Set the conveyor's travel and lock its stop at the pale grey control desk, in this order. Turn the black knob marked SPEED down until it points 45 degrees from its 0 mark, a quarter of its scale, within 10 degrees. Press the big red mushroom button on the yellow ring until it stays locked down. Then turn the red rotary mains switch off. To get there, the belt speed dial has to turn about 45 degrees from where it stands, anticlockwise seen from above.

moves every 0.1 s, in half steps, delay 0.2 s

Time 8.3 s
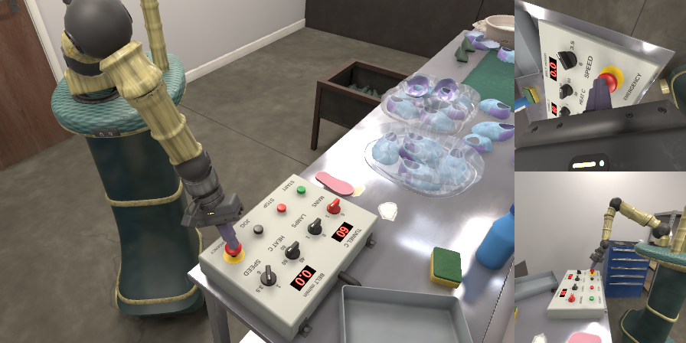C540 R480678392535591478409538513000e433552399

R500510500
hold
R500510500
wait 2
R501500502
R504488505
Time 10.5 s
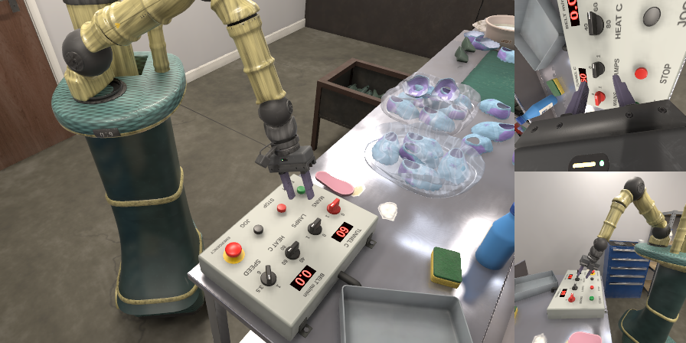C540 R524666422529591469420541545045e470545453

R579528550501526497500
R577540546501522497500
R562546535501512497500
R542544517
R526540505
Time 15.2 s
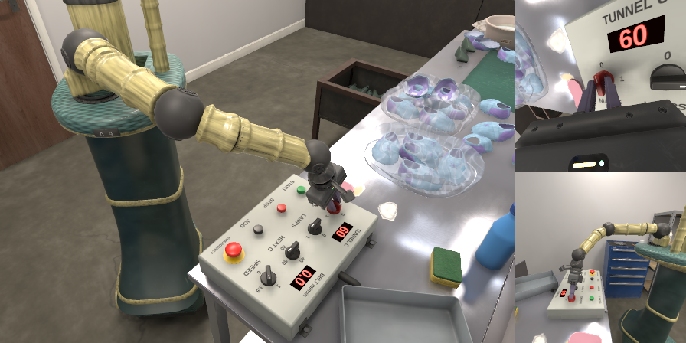C540 R547683432535591524442541429017e457596407

hold
R499500498502500499511
hold
hold
hold
hold
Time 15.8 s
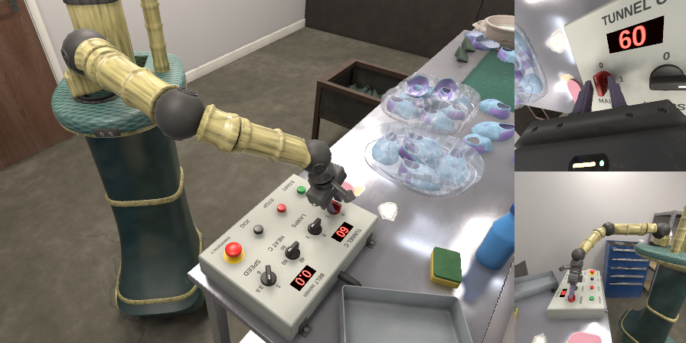C540 R547684432535591524442541429028e457596406

R496494500
R490484498502500499505
R485460495
R478440498500500500538
R467422503
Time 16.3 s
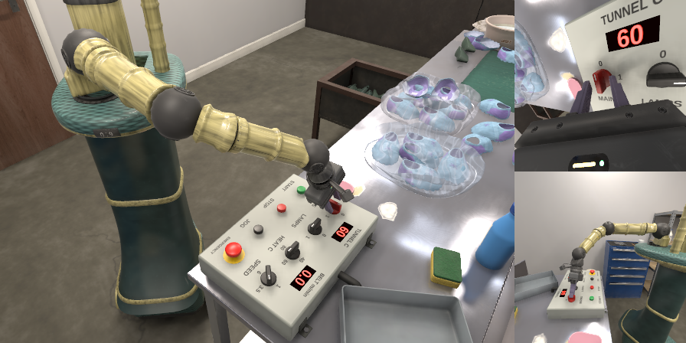C540 R545680431535590525443542430033e455593404

R456416508500500500540
R449418513500500500534
R442422517500498500518e457416485
R436428522e455414491
R435436525
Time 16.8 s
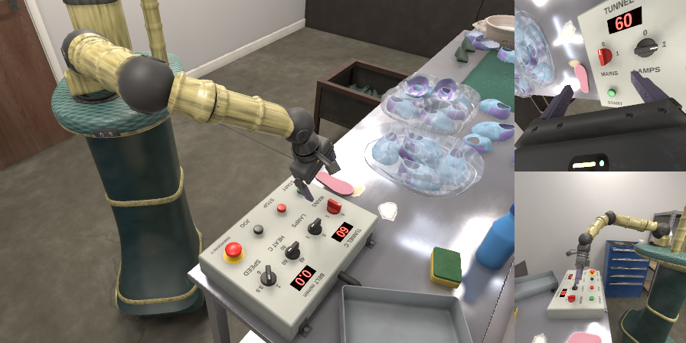C540 R533658434536590524443542429110e444571399

R441446525
R452460520
R469474515
R482484510
R491494504
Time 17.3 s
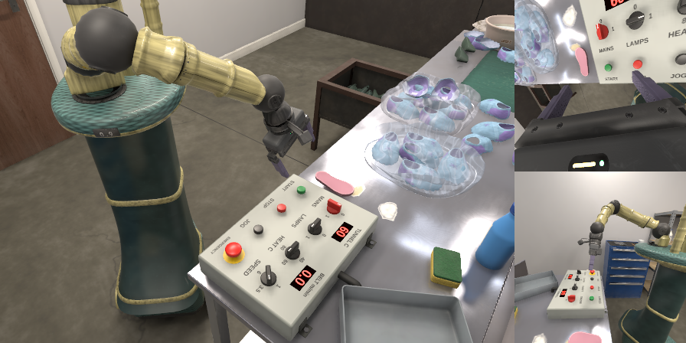C540 R519646439535590524443541429110e434555398

hold
R500500500
hold
hold
hold
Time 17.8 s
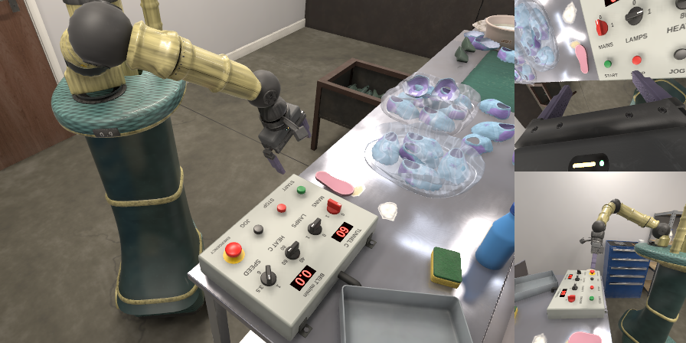C540 R518645440535590525443541429110e433554398

hold
hold
hold
hold
hold
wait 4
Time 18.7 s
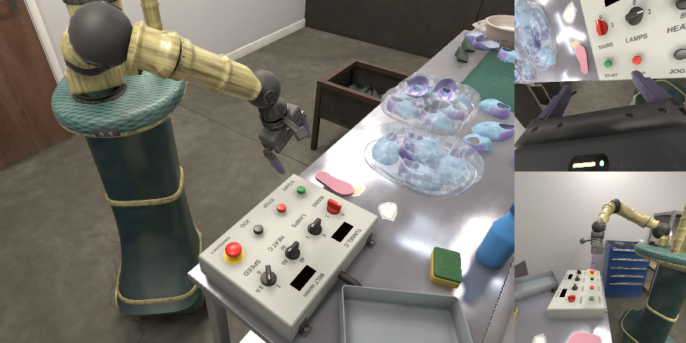C540 R518645440535590525443541429110e433554398

hold
hold
hold
hold
hold
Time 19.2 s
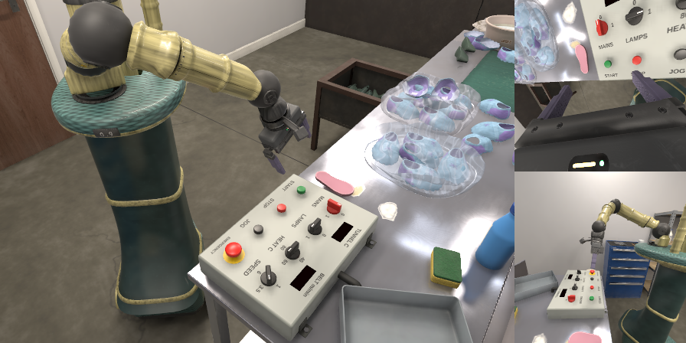C540 R518645440535590525443541429110e433554398

done
